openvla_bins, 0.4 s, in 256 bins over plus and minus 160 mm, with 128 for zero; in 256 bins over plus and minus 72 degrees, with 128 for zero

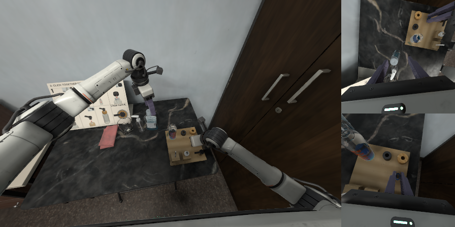R 146 158 671, -10 27 96, 98 -16 14, 16. L -108 -29 605, 8 62 78, 48 66 -58, 72. Base. Head -4 48. Camera 1348, 0 -67 -74

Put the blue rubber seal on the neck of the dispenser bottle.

128 128 128 128 128 128 30 154 147 99 142 144 110 143 128 128 128 128 128
